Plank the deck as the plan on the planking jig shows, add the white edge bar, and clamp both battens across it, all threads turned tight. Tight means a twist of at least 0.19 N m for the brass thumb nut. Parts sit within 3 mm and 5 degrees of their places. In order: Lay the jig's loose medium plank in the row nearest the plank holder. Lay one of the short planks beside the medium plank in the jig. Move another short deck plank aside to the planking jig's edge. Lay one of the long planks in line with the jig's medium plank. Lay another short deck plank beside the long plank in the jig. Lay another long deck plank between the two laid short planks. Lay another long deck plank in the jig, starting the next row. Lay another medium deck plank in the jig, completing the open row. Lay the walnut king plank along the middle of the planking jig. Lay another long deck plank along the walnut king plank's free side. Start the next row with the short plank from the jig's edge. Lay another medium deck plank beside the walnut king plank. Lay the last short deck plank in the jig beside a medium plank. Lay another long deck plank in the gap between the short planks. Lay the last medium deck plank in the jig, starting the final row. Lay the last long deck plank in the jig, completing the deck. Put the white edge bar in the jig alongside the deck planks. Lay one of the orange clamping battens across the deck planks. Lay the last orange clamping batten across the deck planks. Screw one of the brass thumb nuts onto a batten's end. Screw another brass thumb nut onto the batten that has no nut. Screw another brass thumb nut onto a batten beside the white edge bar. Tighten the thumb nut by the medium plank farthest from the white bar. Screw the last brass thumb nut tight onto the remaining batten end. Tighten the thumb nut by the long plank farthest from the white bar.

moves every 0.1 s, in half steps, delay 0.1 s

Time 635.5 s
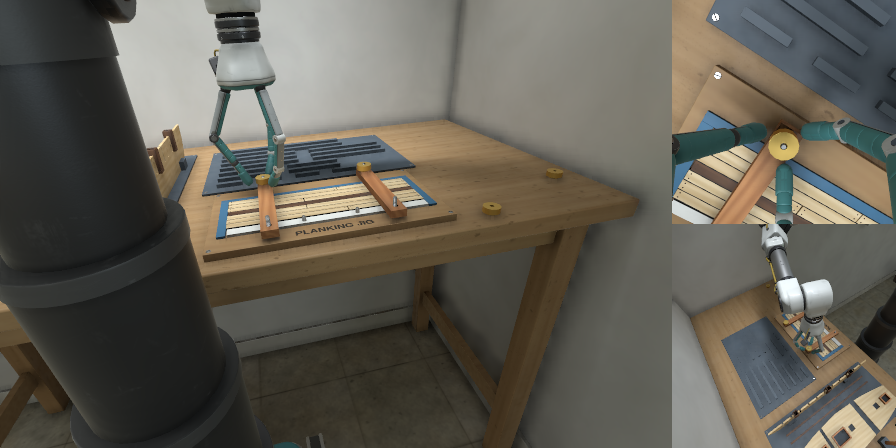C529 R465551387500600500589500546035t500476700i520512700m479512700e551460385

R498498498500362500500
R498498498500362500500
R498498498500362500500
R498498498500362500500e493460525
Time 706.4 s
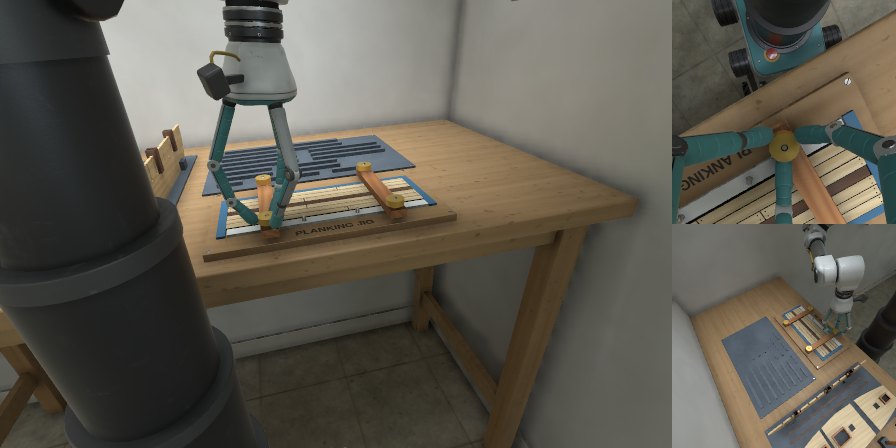C529 R473551350491600497432496573021t500484699i514508699m485509700e566479334

R498498500495572495500
R496498499493612493500e486530452
R496498497493632493500i487496496
R496498497493638493500e475540434
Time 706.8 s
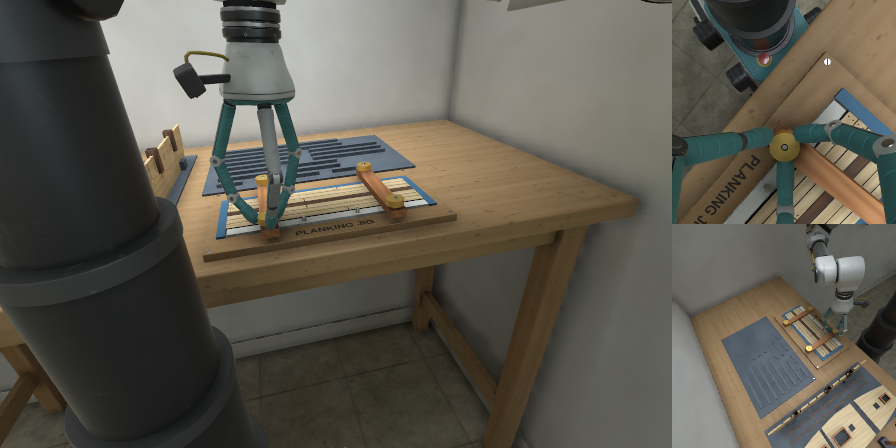C529 R473551350493600497480501598020t500484699i515507699m486509699e563484328

R498498498493640493500
R498498498495642491500e480528457
R498498498495642491500i487497496m510491496e493506495
R498498498497642492500e504494519
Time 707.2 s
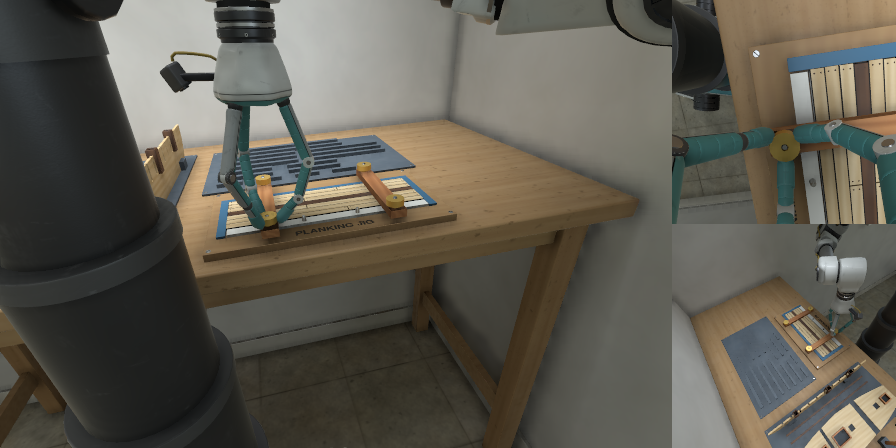C529 R473551350496600498561504579020t500484699i515507699m486510699e559489320

R498498498497642494500t500510497i485496495m511490496e507490525
R498498498499642494500t500512496i483496495m514490495e507490523
R499498496499642494500t500513496i482495494m516489494e505492523
R501498496499642496500e507490523
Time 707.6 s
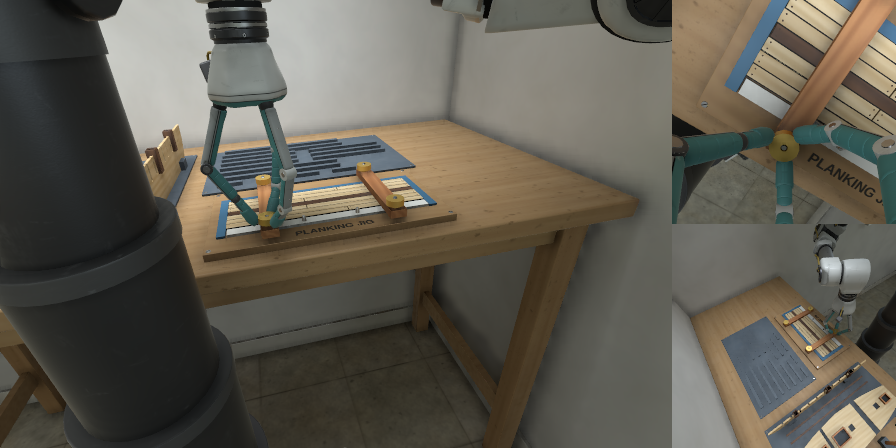C529 R473551350499600500600501505019t500484699i514507699m486509700e559488325

R501498496498642498500e506492513
R501498496500642498500i483496495e509490511
R499498496500642498500e506494503
R499498496500642500500e504496499
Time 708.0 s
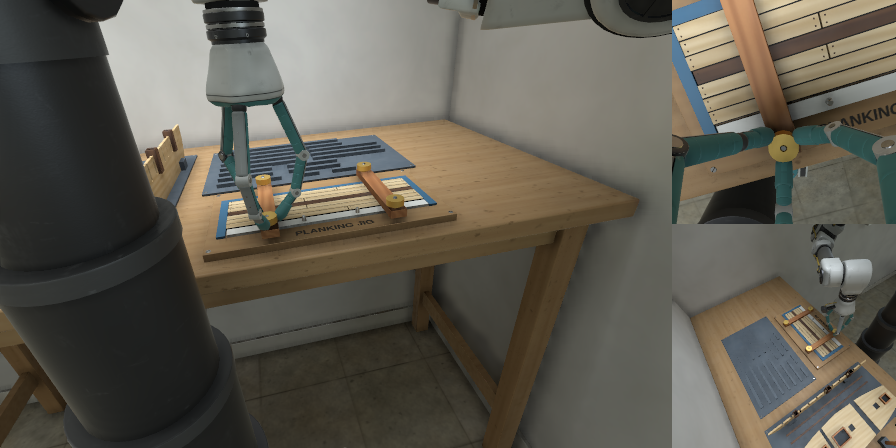C529 R473551350500600500568500427019t500484699i513507699m485508700e559488327

R499498496500642500500e505500495
R499498496500642500500t500511497i486497496m514491495e505500495
R499498496500642500500t500509498i488498497m512492496e503498494
R497498495500642500500t500509497i489498497m513492495e505498495
